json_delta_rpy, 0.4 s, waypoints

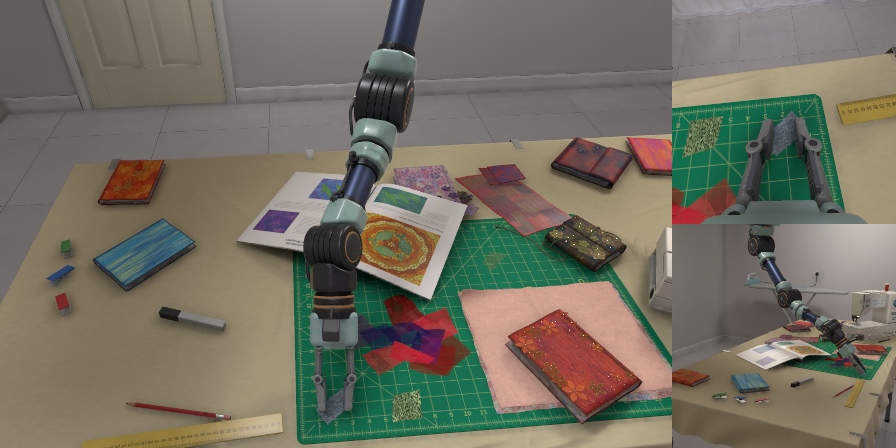R 648 -224 23, 68 -5 -73, -7 -100 0, 26. Camera 1079 -250 750, -76 5 -65, 8 100 -1

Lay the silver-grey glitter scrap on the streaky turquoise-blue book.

{"arm": {"position": {"x": 0.3, "y": 0.0, "z": -5.5}, "grip": 0.00}}
